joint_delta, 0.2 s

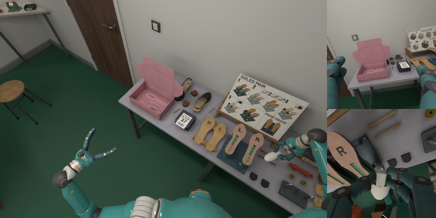R joints 83 82 -48 81 -74 103 -24, 499 -386 236, -6 22 -97, -69 -71 -11, 15, tips 0 -17 146, 12 17 147, -12 14 147. L joints -6 47 88 115 -62 80 -129, 271 535 396, 93 -37 -7, -38 -90 -22, 126, tips 0 75 145, 12 -74 147, -12 -74 147. Torso joints 449. Base. Camera 17 142 1213, 52 15 -84, 26 -97 -2

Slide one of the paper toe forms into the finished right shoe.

R524496509531515518551485t500504499i500496499m500496499
